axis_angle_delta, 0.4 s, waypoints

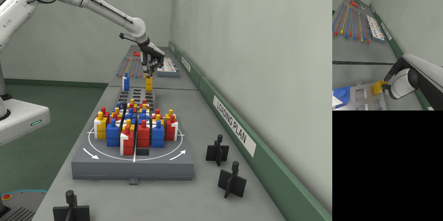R 394 705 137, 0 7 -100, 27 96 6, 0, tips 22 50 176, 23 79 178, 9 61 101, -14 57 90, -30 56 81. Camera 907 -492 443, -29 88 -37, 94 34 7

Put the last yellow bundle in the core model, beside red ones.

position: 0.0 0.0 3.3; rotation: 0.25 -0.97 -0.03 0.5; thumb: 0.2 1.5 -0.5; index: 0.2 -1.4 -0.5; middle: 0.0 0.0 -0.7; ring: 0.0 0.1 -0.6; little: 0.0 0.2 -0.5
